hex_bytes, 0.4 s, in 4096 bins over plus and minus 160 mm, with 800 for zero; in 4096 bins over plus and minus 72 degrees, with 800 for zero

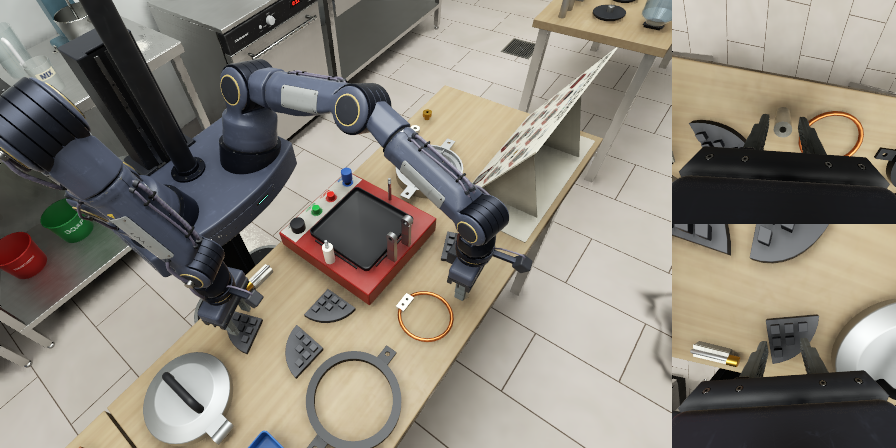R -308 808 402, 1 100 0, -32 0 -95, 46. L 179 813 452, 0 100 0, -58 0 -82, 42. Base. Camera 1692, -9 78 62, 99 12 0

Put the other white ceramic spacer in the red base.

8008008008008008009478068037FF800800800FC4800800800
